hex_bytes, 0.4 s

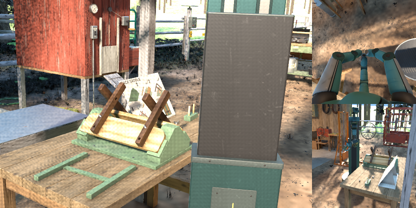R 453 463 1440, 66 75 -1, -66 58 -47, 12, tips 0 -15 151, 13 7 151, -11 6 151. Base. Camera 641, 1 25 97, 100 -4 0

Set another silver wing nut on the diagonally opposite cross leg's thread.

800800800800800800FFF80080080080C80D8067F38008015827F8854
